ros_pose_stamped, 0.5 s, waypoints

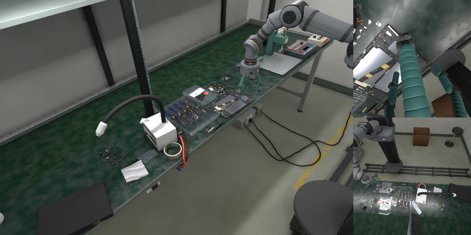R 661 25 32, 0 0 -100, -7 -100 0, 106. Base. Camera 75 1006 820, 60 -46 -65, -66 -74 -9
pose: {position: {x: 0.6608, y: 0.0252, z: 0.0316}, orientation: {x: -0.999, y: 0.033, z: 0.001, w: 0.002}}
gripper: {position: 0.1060}
base: {forward: 0.0000, left: 0.0000, turn_left: 0.000}

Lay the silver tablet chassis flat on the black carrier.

pose: {position: {x: 0.6628, y: 0.0231, z: 0.0126}, orientation: {x: -0.999, y: 0.033, z: 0.001, w: 0.002}}
